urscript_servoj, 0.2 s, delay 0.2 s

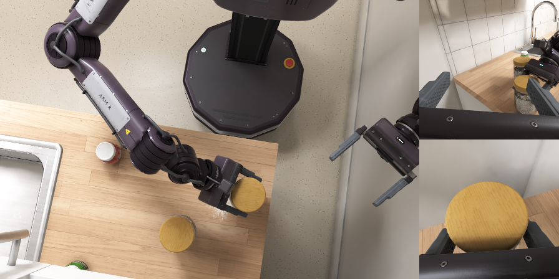R joints 53 37 -63 96 -48 -2 -126, 525 37 982, 20 76 -62, 97 -25 0, 79. L joints -32 40 35 134 -39 12 -138, 459 230 1150, 75 -66 -7, -65 -73 -21, 110. Torso joints 786. Camera 546 -48 1981, -14 -3 -99, -16 99 -1
servoj([0.9220, 0.6473, -1.1067, 1.6765, -0.8431, -0.0304, -2.1960]) # right
rq_move(71) # right
servoj([-0.5575, 0.6960, 0.6041, 2.3431, -0.6849, 0.2145, -2.4123]) # left
rq_move(0) # left
set_torso([0.786])

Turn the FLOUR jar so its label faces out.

servoj([0.9083, 0.6684, -1.0848, 1.7509, -0.8237, -0.1148, -2.1109]) # right
rq_move(96) # right
servoj([-0.5600, 0.6941, 0.6071, 2.3455, -0.6857, 0.2154, -2.4122]) # left
